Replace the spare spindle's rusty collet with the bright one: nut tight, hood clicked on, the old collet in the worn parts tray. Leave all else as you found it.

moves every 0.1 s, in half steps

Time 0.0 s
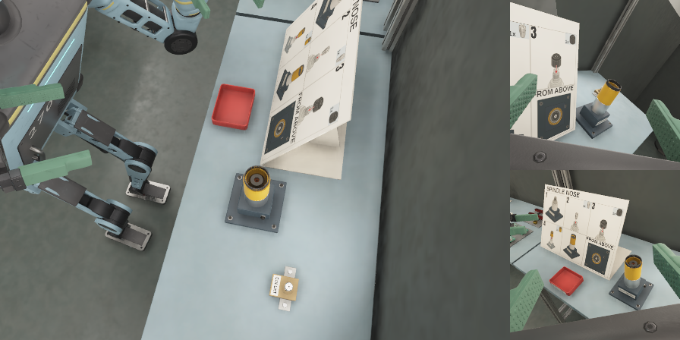C567 R442608313583534544549491414110e400642233 L491640394547508412415475453110e446711446

hold
R511510500498504506500 L501502498506502500500
R525524501497508514500 L502508494516504497500
R546544502496512522500 L504512489523506496500
R569560504497516526482 L504518482529508496500
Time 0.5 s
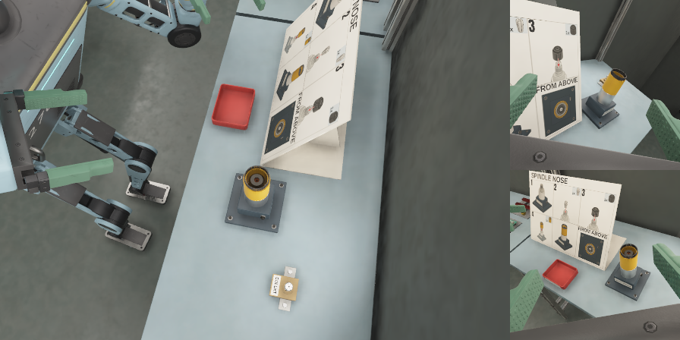C567 R450615313581544537544494411103e403641234 L491642392544518412413483453110e449708449

R581568504496518528500 L506522477533510497500
R583570505494518528500 L510526474534510495460
R583570505494516528500 L510526472534510495460
R583568505496516528500 L508528471534510495462e537462505
R583570505496518528500 L511528470534508495500e537462499
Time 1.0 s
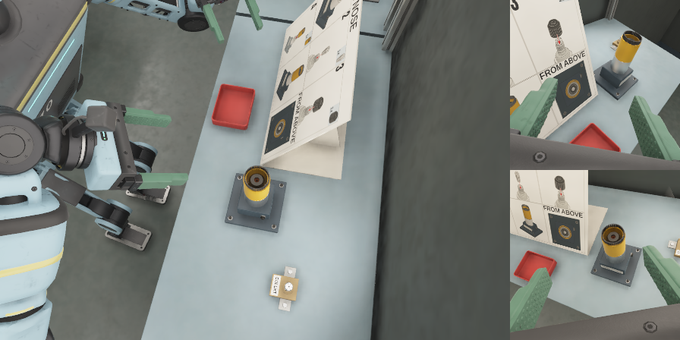C567 R472633315571566523531500405092e415644243 L494649385537544418409501459066e458698454

R581570506494518528500 L511526470534508495500e535456509
R577574505494518528500 L510526472534510495500e533446521
R575576504494518528500 L510528474534510495500e533448514
R567582503496518528500 L512528473534510495500e535448504
R559584502495518530500 L513526471534510495500e536444500
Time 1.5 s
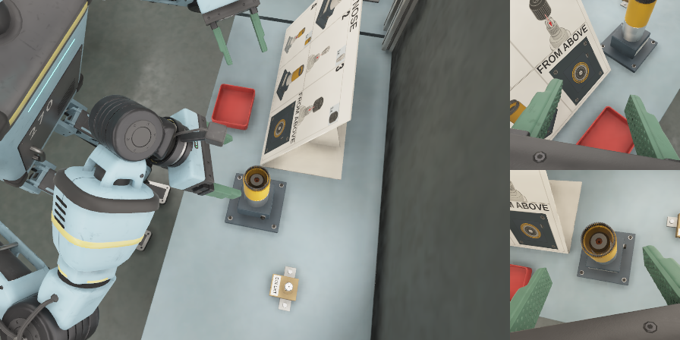C567 R491654316553584509514501401092e426647254 L497657377533566433406516470064e467685457

R544570501495516526500 L510524472534510495500e535440498
R523546500497512520500e519496524 L510524474534508495500e532442493
R509522499498508512500e507488509 L510524474534508495500e531444486
R503508499 L510524472534510495500e529446479
R500502500499500502500 L512524474534510495500e528446476
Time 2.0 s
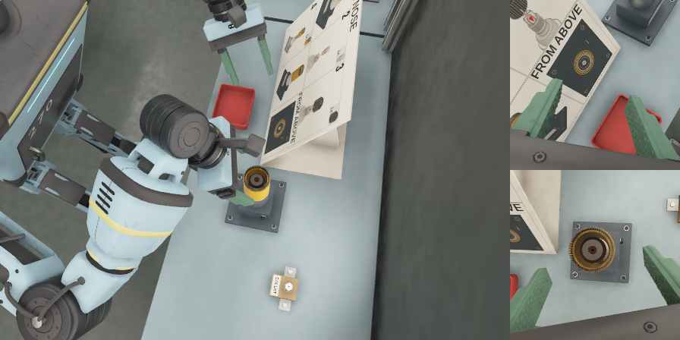C567 R496663316542591502506500400092e431647259 L500664370531583454405528485064e476670453

L510520478534510495500e527446474
L507516486533510497500e522446474
L506512489531508497500e519446477
L505510493527508495500e515448482
L503508497523506496500e511456487
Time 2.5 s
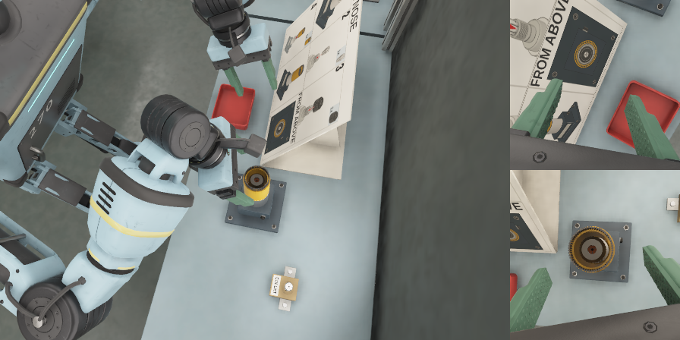C567 R496663316542591502507500400092e431647259 L502668366532592477406533502064e482655447

L503502499516504497500e507468488
hold
hold
hold
R500502500500500500478
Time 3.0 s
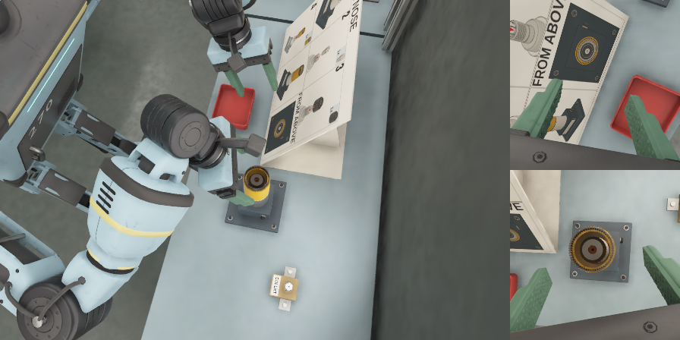C567 R496663316542591502507500400092e431647259 L502668366532593481406534504064e483651446

R506518502
R513538505
R522554504
R528562504
R527560501
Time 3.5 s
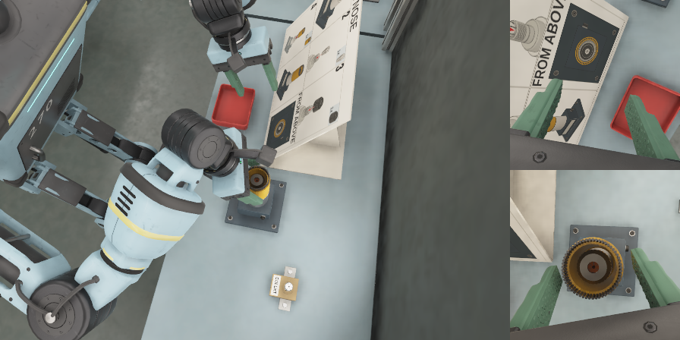C567 R501676317542591502507500400070e431652261 L502668366532593481406534504064e482651446

R523550502503500499500
R513530500
hold
hold
R500500500500500500460
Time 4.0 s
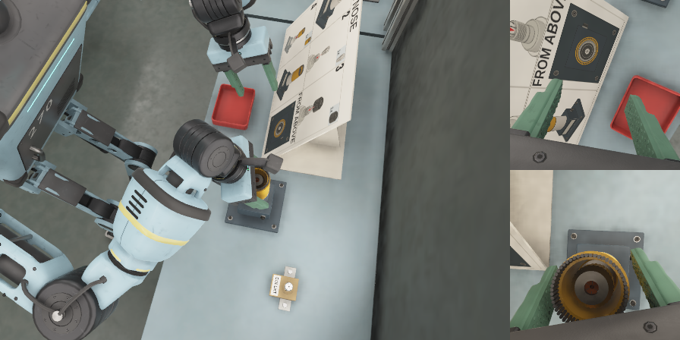C567 R503681317542591503507501400070e431656261 L502668366532593481406534504064e482651446

R500500500500500500460
R500500500500500500460
R500500500500500500460
R500498500500500500490
R500486500500500500490
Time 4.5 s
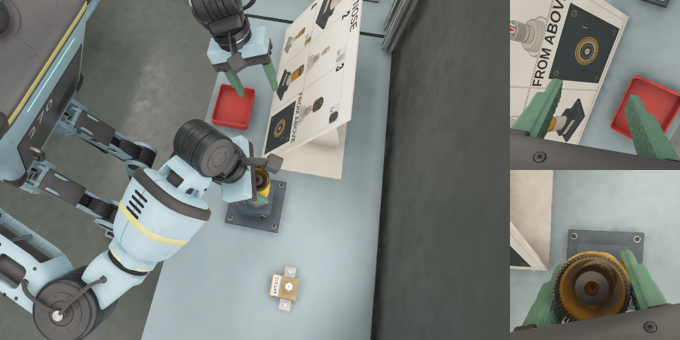C567 R503680317542591503507501400051e431656261 L502668366532593481406534504064e482651446

R500470500500500500490
R500450500
R500434500
R498430499500504500500
R496436494500506500500 L499500497500502500500
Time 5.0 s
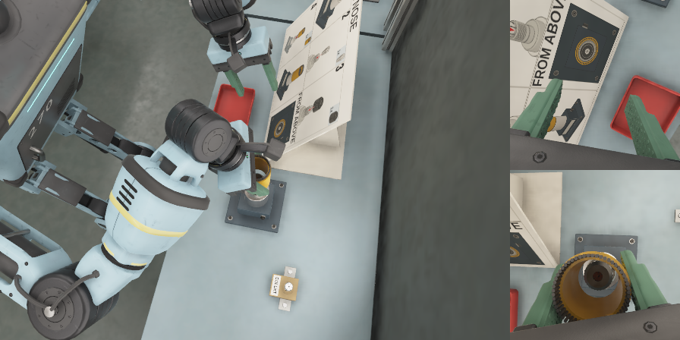C567 R503666317542591503505501400051e433649263 L502668366532593481406534505064e482651446

R489456483500508500500 L499500491504510501500e503484499
R481476472500510500500 L497500480507520505500e505468493
R466502453500510500500 L497498463509530505500e507456481
R457524437499510502500 L497494445509534503500e509460459
R452544429499512502500 L497490437511536504500e509472440
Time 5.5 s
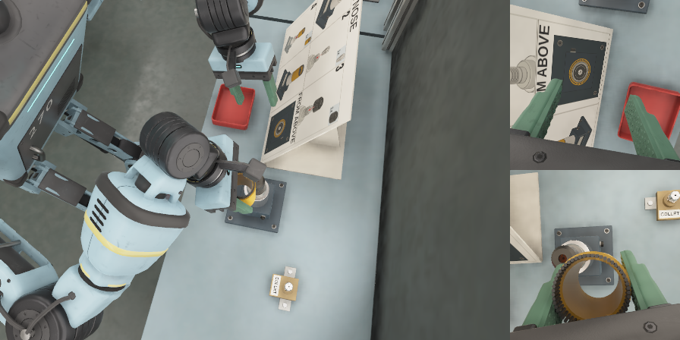C567 R495665306542591499496500400051e428648255 L502667357525595481409529528064e484644441

R452554429500512500500 L497488433511536504500e508478433
R454564434500510500500 L497490433511536504500
R455566437500510500500 L497486433509536503500
R458570440500510500500 L498486435509534505500
R459576442499512502500 L498488435511534506500
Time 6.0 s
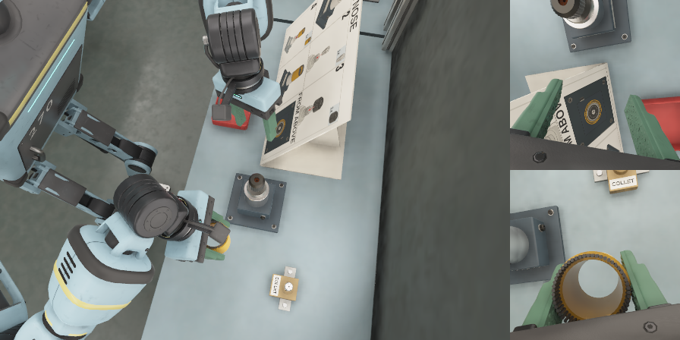C567 R483682288542591495486501401051e410658241 L501664339514598484422521559064e485638421

R464582448499512502500 L497488433511536504500e487462425
R469584457500510500500 L497490433509536503500e483460424
R478576468500510500500 L498494435509536503500e479472424
R487566483500510500500 L499502440511536504500
R496546492 L500508449509534503500
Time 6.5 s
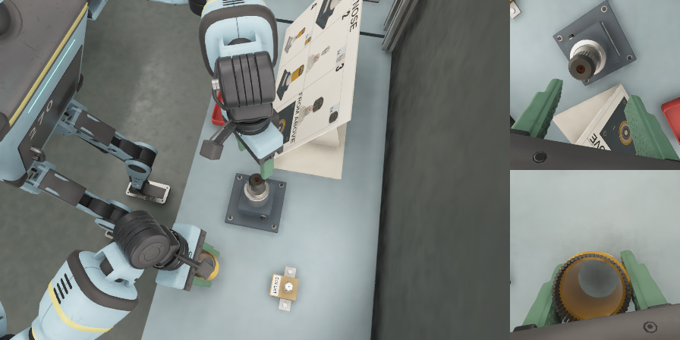C567 R477702280541591491476501403051e397667235 L500662322505599491446510584064e479630400

R499532497500504500500 L499518461509534503500
R500516500 L498524476509536503500
R499506502500500500500 L497526484509534503500
L498524493509528503500
L501516498508522503500
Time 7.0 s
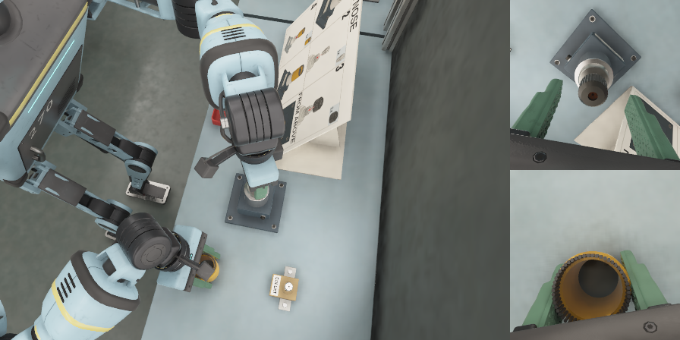C567 R477705279541591490475500403051e396668236 L500668317500600499472500596064e474631388

L500506500504512501500
L500502500500504500500
hold
hold
L506512500500500500482
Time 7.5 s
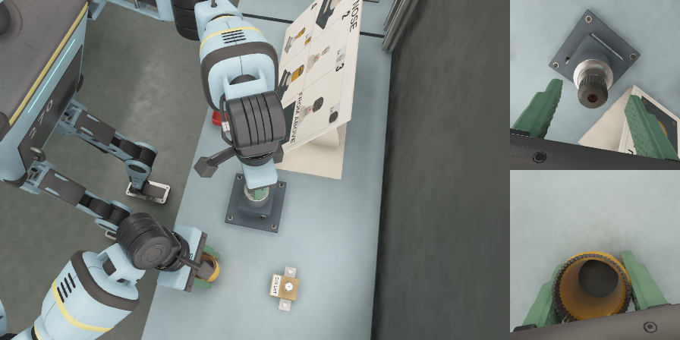C567 R477705279541591490476500403051e396668236 L500669317499600500476500597064e474631387

L511526500
L508534501
L504532501501500498500
L500520500
L501506498
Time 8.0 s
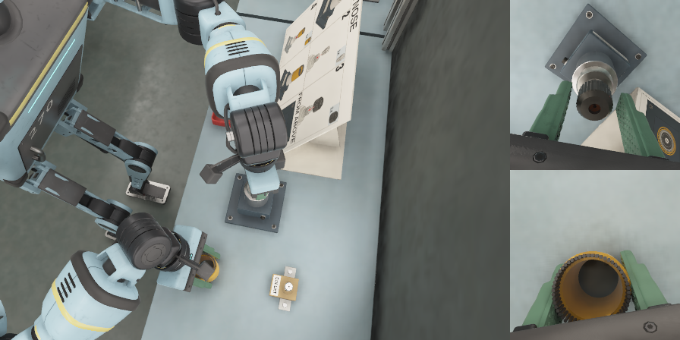C567 R477705279541591490476500403051e396668235 L501676317500600500476500597046e475635388

hold
hold
R499506502502500501529 L500500500500500500460
L500500500500500500460
L500500500500500500460
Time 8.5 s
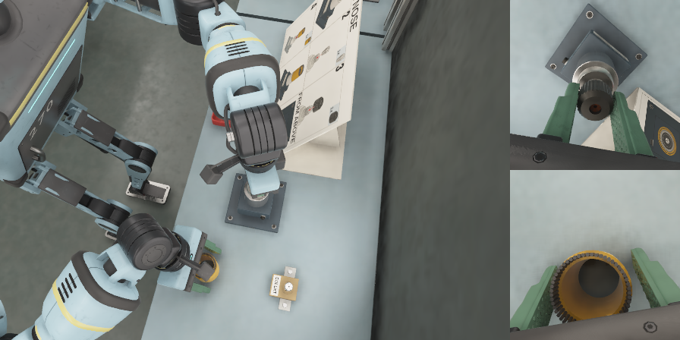C567 R477705280541591490476501403078e396669236 L501676317500600500476500597031e475635388

L500500500500500500468
R500494500 L500500500500496500500
R490474503 L500500500500484500500
R479450505 L500500500500468500500
R469434508e496466488 L500500500500446500500
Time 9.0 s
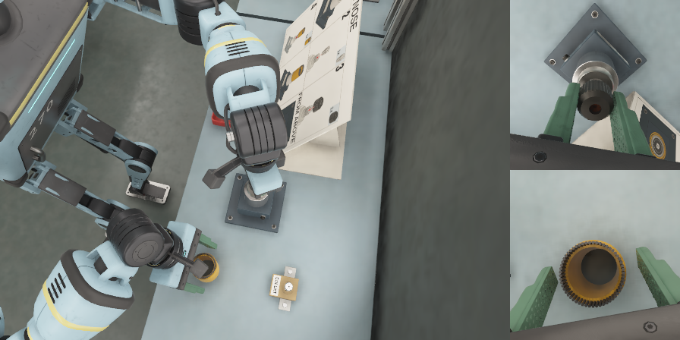C567 R474698280541591490475501403080e396667235 L501676317500600500461500592031e475635388

R468430507 L500500500500428500500
R475444506 L500500500499410502500
R485464501 L500500500499398502500
R494482500 L501500498500392500500
L501500498500390500500
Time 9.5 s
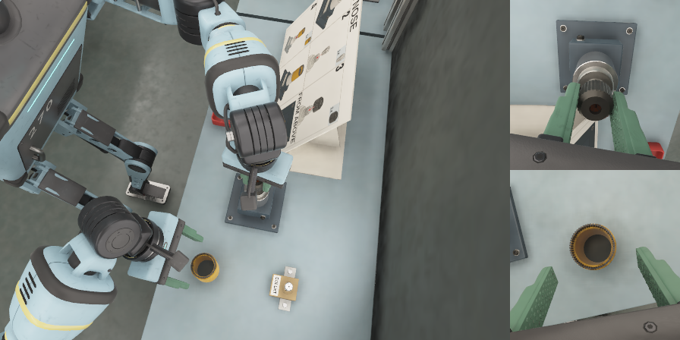C567 R469687281541591490475501403080e395660233 L501676318500600501404500528031e475635388

L501500498500390500500
L501500498500392500500
L503500499499392502500
L503498499499390502500
L503498499500390500500
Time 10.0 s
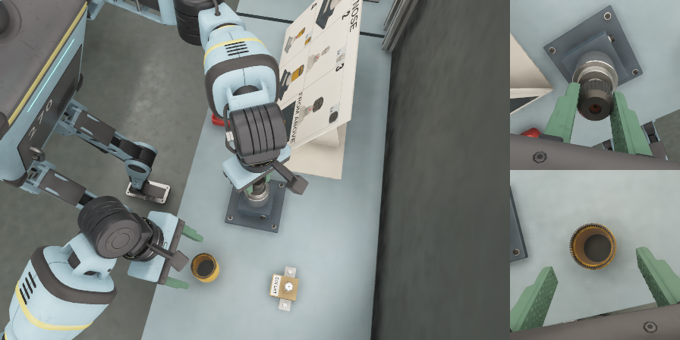C567 R469687281541591490475501403080e395660233 L501676318500600501425500434031e475635388

L503498499500390500500
L503498499498390499500
L504498500500390500500
L504498500500390500500
L504498500498390499500
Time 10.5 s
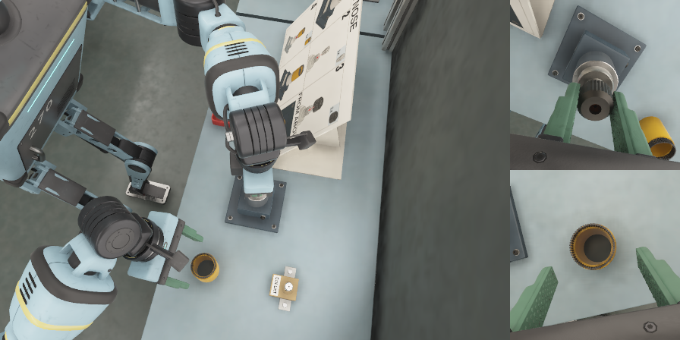C567 R469687281541591490475501403080e395660233 L501676317500600500516500401031e475635388

L504498500500390500500e498512499
L504498501500390500500
L504498501500390500500
L504498501500390500500
L504498501500390500500
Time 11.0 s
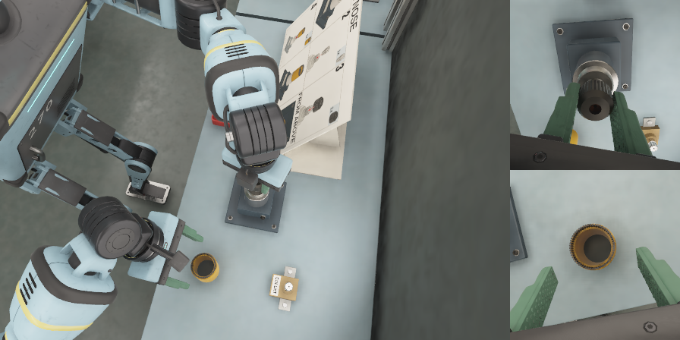C567 R469687281541591490475501403080e395660233 L501676317500600500592500462031e475637387

L504498501500398500500
L503498503500436500500
L503500503500476500500
R500500500
hold
L500500500
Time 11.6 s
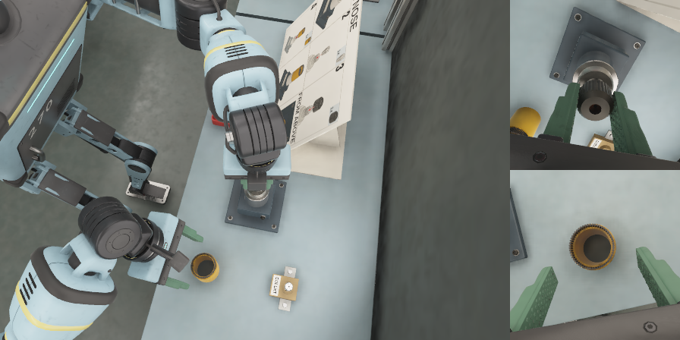C567 R469687281541591490475501403080e395660233 L501676317500600500600500500031e474638387

hold
hold
hold
L500500500500500500516
hold
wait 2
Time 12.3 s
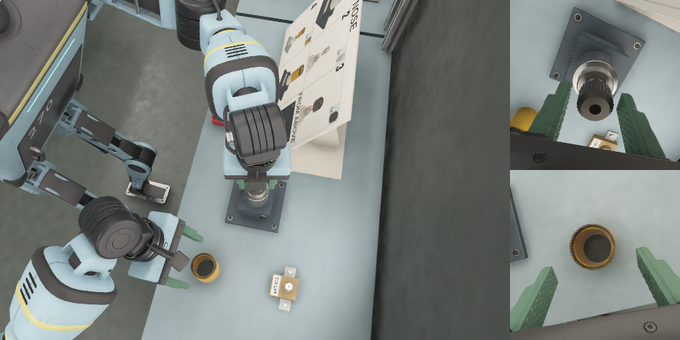C567 R469687281541591490475501403080e395660233 L501676317500600500600500500047e474638387

L500500500500504500500
L501500503500538500500
L501500503500580500500
L502498501500604500500
L502498501500610500500
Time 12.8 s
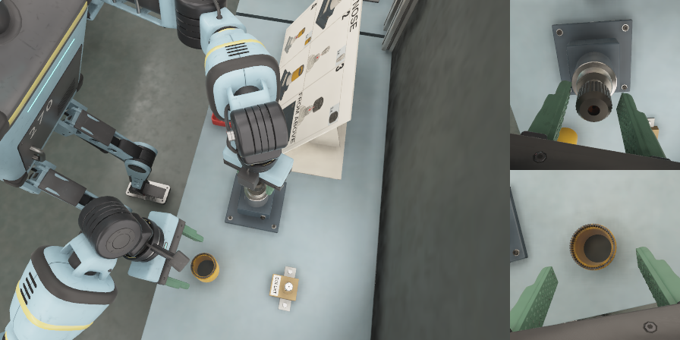C567 R469687281541591490475501403080e395660233 L501675317500600500583500444047e475637387

L500500500500612500500
L500502500500612500500
L500500500498610499500
L500500500499610497500
L500500500501612498500
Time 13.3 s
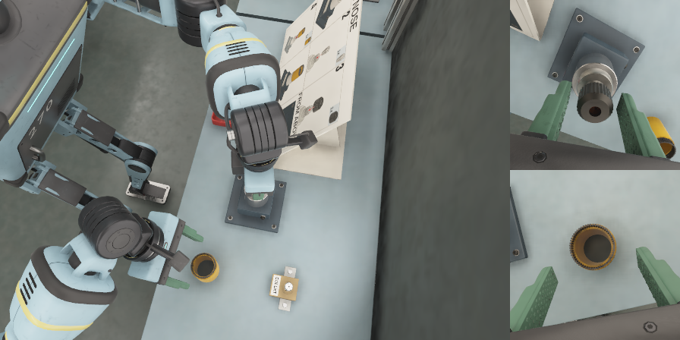C567 R469687281541591490475501403080e395660233 L501676317500600500495500400047e475636388

L500500500500612500500
L500500500500610500500
L500500500500610500500
L500500500500612500500
L500500500498612499500
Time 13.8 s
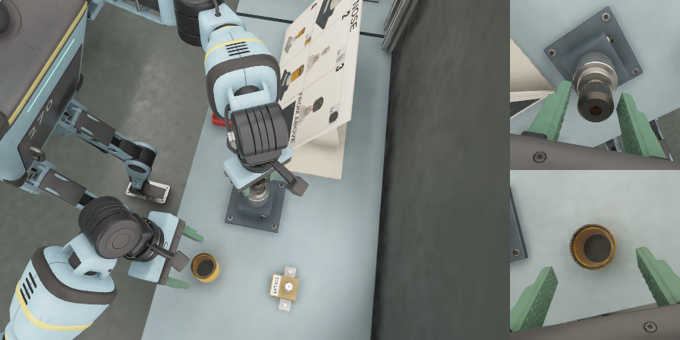C567 R469687281541591490475501403080e395660233 L501676317500600500412500453047e474635388

L500500500498610499500
L500500500501610498500
L501500498501610498500
L501500498500612500500
L500500500500612500500
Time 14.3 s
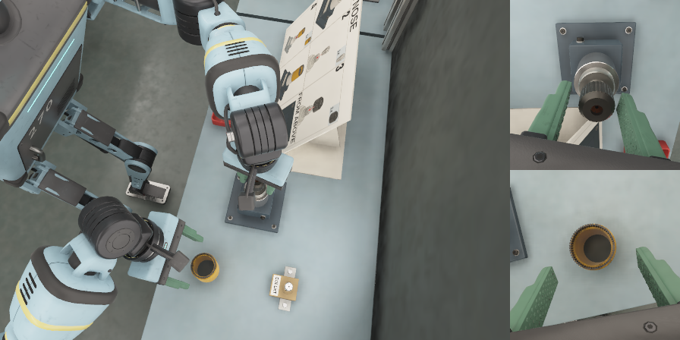C567 R469687281541591490475501403080e395660233 L502676317500600500414500552047e475635388

L500500500500610500500
L500500500500610500500
L500500500500612500500
L500500500500612500500
L500500500500610500500
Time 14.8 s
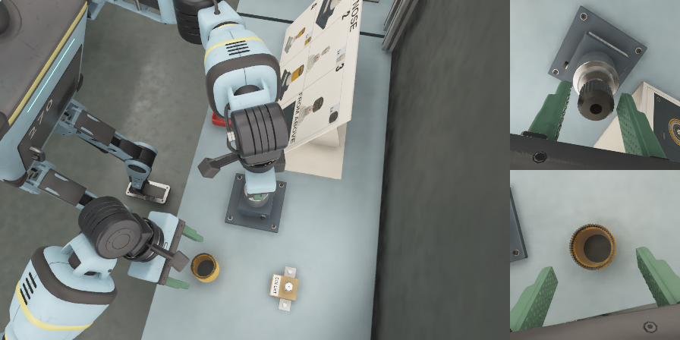C567 R469687281541591490475501403080e395660233 L501676317500600500500500600047e475634388

L500500500500610500500
L500500500501610498500
L500500500499612497500
L500500500500608500500
L500500500500574500500
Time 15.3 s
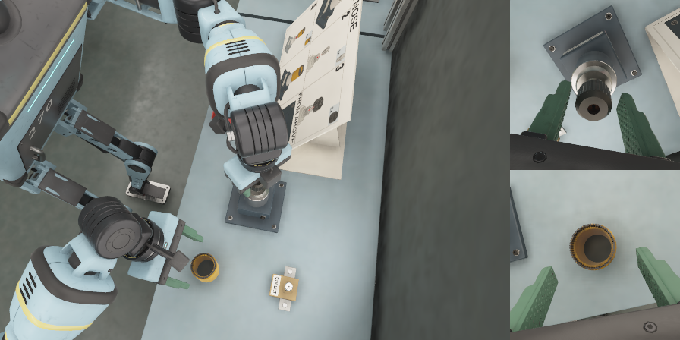C567 R469687281541591490475501403080e395660233 L502676317500600500583500555047e475634388

L500500500500530500500
L500500500500506500500
L500500500500500500460
L500500500500500500460
L500500500500500500460
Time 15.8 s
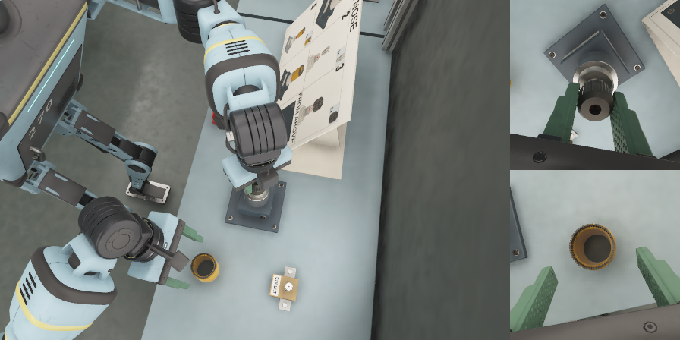C567 R469687281541591490475501403080e395660233 L501676317500600500587500549031e475634388

hold
L502500501500496500500
L502500501500462500500
L502500501500420500500
L502500501500394500500
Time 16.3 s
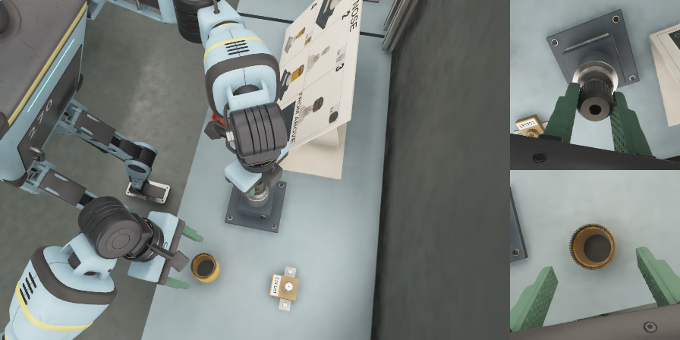C567 R469687281541591490475501403080e395660233 L501676317500600500562500579031e475634388

L502500501500388500500
L502500501499388502500
L500500500499390502500
L500500500499390502500
L501500498499388502500
